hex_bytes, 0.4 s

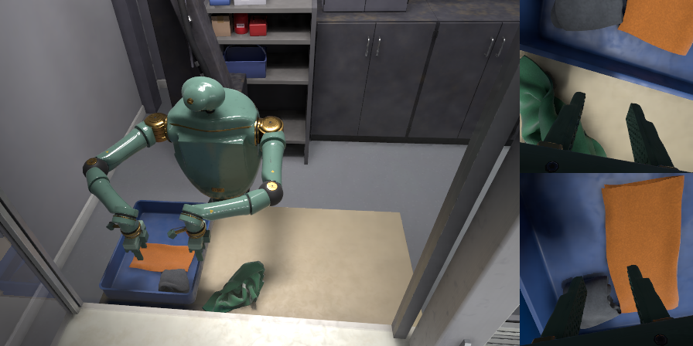R -495 1189 850, 1 100 1, 3 -1 100, 44. L -268 1186 839, 0 100 -1, 3 1 100, 44. Base. Camera 1334, -3 68 73, 100 4 0

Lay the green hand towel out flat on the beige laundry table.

7FB7FE8008008008009AA7FB7FE8018008008009968E2D0398F
